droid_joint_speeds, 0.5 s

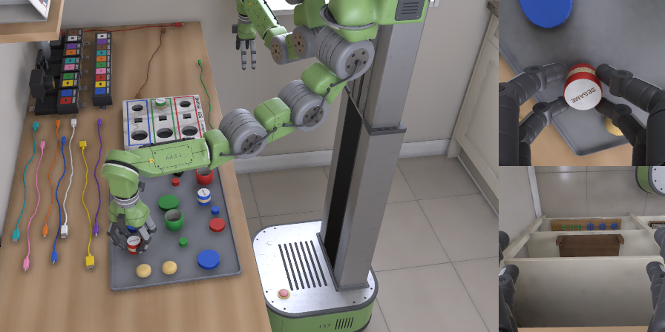R joints 73 -28 70 66 128 138 -35, 188 -542 -4, 0 0 -100, 0 100 0, 126, tips 18 -74 147, 18 74 147, -18 74 147, -18 -74 147. L joints 18 39 29 31 43 -123 -1, 634 379 35, 0 0 -100, -91 42 0, 25, tips 18 19 146, 18 -21 146, -18 -20 146, -18 21 146. Torso joints 732. Base. Camera 545 1385 1157, -15 -74 -66, -98 17 3

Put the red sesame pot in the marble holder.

[0.00, 0.00, 0.00, 0.00, 0.00, 0.00, 0.00, 0.00, 0.000, 0.000, 0.000, 0.000, 0.000, 0.000, 0.000, 0.000, 0.000, 0.000, 0.000, 0.000, 0.00, -0.02, 0.06, 0.00, 0.04, -0.07, -0.01, 0.87, 0.000, -0.001, 0.000, 0.000, 0.011, 0.000, 0.000, 0.000, 0.000, 0.000, -0.012, 0.000, 0.000, 0.000, 0.000, 0.000]
